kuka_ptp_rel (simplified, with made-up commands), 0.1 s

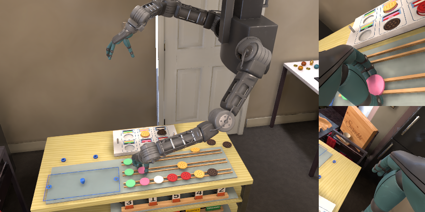R joints 107 18 -92 80 -108 79 -116, 637 -9 488, 0 0 -100, 100 0 0, 96, tips 15 -12 123, 21 106 124, 4 106 125, -13 107 122. L joints 31 23 -10 49 62 -73 -83, 586 335 24, -1 0 -100, -42 91 1, 42, tips 15 -18 125, 24 -76 126, 6 -75 126, -10 -40 66. Torso joints 565. Base. Camera 674 1425 1095, -13 -83 -54, -99 16 -1

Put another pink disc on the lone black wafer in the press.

L: PTP_REL {A1 -0.25, A2 0.11, A3 0.03, A4 0.68, A5 -0.03, A6 -0.20, A7 0.42}
L: GRIP(26.8)
L: SET_index({index_x -1.0, index_y -2.7, index_z -1.0})
L: SET_middle({middle_x 0.0, middle_y -1.7, middle_z -0.7})
